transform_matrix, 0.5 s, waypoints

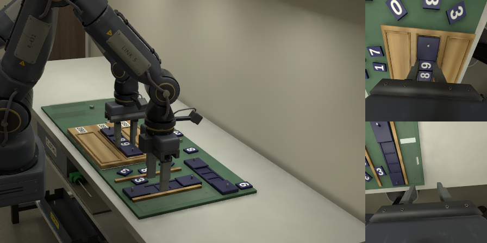R 349 -396 105, 0 0 -100, 0 -100 0, 56. L 425 -42 45, 0 1 -100, -100 0 0, 35. Base. Camera -213 -1474 726, 46 81 -36, 88 -48 6
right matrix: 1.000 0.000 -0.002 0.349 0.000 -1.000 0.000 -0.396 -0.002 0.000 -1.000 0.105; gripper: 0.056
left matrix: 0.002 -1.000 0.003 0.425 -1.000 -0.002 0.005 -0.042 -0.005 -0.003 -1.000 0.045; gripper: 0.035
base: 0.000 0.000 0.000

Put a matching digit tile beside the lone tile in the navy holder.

left matrix: 0.002 -1.000 0.004 0.425 -1.000 -0.002 0.007 -0.042 -0.007 -0.004 -1.000 0.045; gripper: 0.050
